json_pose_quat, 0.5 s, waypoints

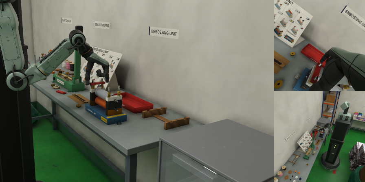R 178 412 169, -5 0 -100, 0 100 0, 65, tips 19 -1 149, 19 113 150, 8 53 89, -13 48 79. Base. Camera 1542 -279 534, -79 55 -26, 56 83 3
{"arm": {"position": [0.178, 0.412, 0.169], "rotation": [0.024, 0.001, -1.000, -0.001], "gripper": 0.065, "thumb": [0.019, -0.001, 0.149], "index": [0.019, 0.113, 0.150], "middle": [0.008, 0.053, 0.089], "ring": [-0.013, 0.048, 0.079]}, "base": [0.000, 0.000, 0.000]}

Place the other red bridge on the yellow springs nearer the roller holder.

{"arm": {"position": [0.195, 0.398, 0.204], "rotation": [0.023, 0.001, -1.000, -0.005], "thumb": [0.019, -0.001, 0.148], "ring": [-0.013, 0.048, 0.080]}}
